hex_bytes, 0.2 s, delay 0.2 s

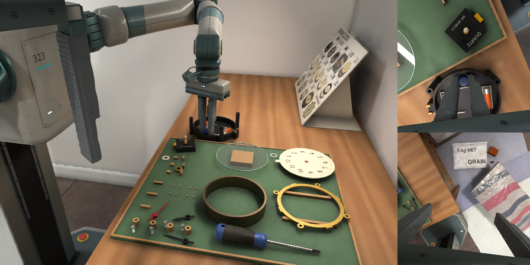R -157 159 215, 0 100 0, -74 0 -68, 128. L 24 475 890, 0 100 0, -84 0 54, 18. Base. Camera 508, 0 48 88, 100 0 0

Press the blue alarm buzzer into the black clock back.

8008058018008008000007F9805837800800800FFF800800800
